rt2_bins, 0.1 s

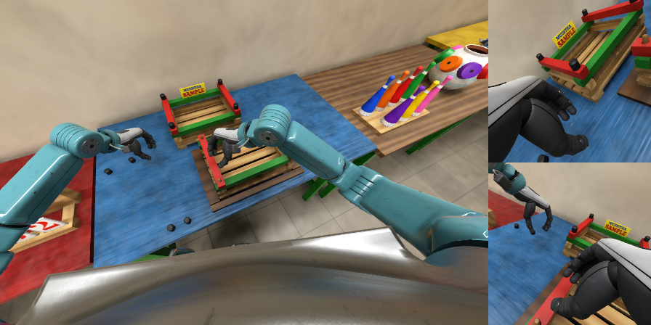R 402 40 189, -21 41 -89, 89 46 0, 37, tips 15 21 125, 21 72 125, 4 72 125. L 509 290 124, -1 -15 -99, -100 8 0, 36, tips 15 -21 124, 21 -72 126, 4 -73 125. Base. Camera 117 -9 609, 53 -7 -85, -13 -99 0

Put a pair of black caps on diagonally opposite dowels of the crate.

0 116 139 119 128 128 138 158 128 128 128 128 128 128 128 128 128 130 138 125 123 128 141 159 128 128 128 128 128 128 128 128 128 128 128 128
